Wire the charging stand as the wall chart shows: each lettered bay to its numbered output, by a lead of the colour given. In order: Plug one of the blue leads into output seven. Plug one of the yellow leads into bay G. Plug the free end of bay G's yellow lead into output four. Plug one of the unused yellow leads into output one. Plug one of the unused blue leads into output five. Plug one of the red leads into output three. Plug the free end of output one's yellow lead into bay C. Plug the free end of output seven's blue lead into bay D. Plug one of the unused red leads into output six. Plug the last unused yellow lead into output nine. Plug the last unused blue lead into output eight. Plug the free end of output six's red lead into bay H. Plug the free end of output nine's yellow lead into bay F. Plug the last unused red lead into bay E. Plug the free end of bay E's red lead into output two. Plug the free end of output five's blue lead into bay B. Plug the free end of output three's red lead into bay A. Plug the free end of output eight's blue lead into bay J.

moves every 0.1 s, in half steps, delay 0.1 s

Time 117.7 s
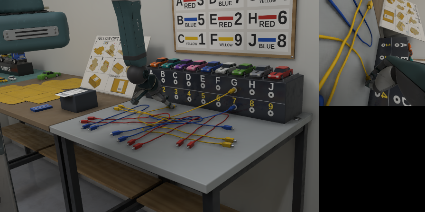C516 R504597584567573510486500599000t516539623i516559626m507544567e467470536

R503426475500502500500t500512496i502482493m500500497
R504418488t501514495i504480492m500501498
R503428495t501518493i504477491
R504456498t501521491i504475489
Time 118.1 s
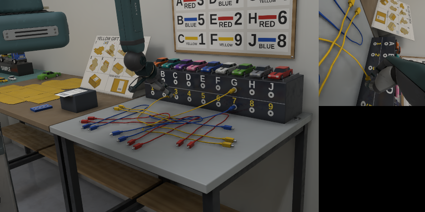C516 R505583578568573508488500599000t516537624i517559626m507545563e467456534

R503482500t502519492i501477490
R501498498500500500500t503511496i498485494m500500499
Rt504509497i499487495
Rt504511497i502488496
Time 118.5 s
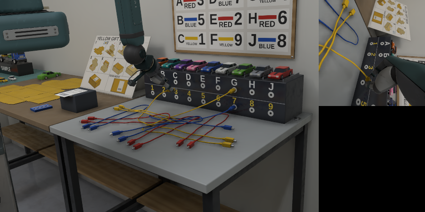C516 R505579578568573508488500599000t514536624i516558626m507545562e467451533

hold
Rt501512496
R503506500491494496500
R507518500479484488500
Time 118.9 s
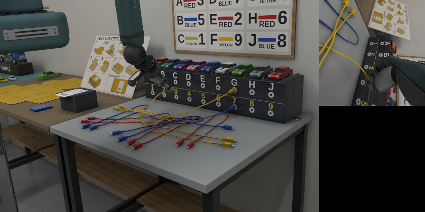C516 R505579578568573508488501599000t516536624i516558626m507545562e467451533

R511526498471476482500
R511528498468472480500
R511526498467470481500t501512496i502486495m500500501
R511524498467470481500t501511497i502487496
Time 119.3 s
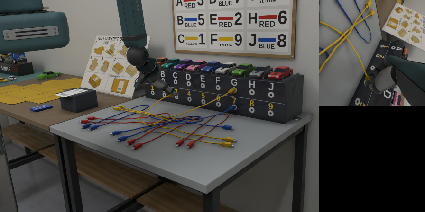C516 R507584578576565506472523593000t516536624i516558626m507545562e467453533

R513524499468470483500t501512496i502486495
R515524503470470484500t501511496i502487495
R518522510472472488500
R521522515476476488500
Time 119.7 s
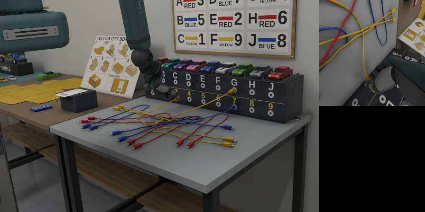C516 R510589578581557510457547578000t516536624i517558626m507545563e468457534

R525520520486484492500i501488496
R524516524t501512496i501487495
R518508520497500500500t501511497i501488496
hold
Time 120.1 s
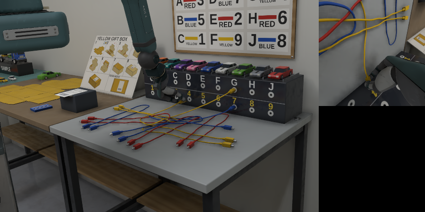C516 R515592582583555513453555569000t516536624i516558626m507545563e469462534

R502500501500500500500
hold
hold
R500500500496496499500
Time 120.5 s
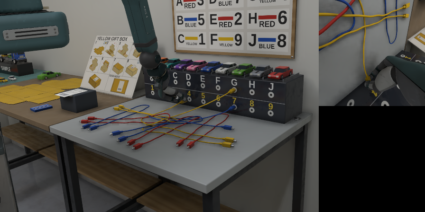C516 R516592583583555513453555568000t516537624i516559626m507545563e469463534

R500500503488492499500
R504500505484488498500
R505500503483486500500
R505500503486488500500
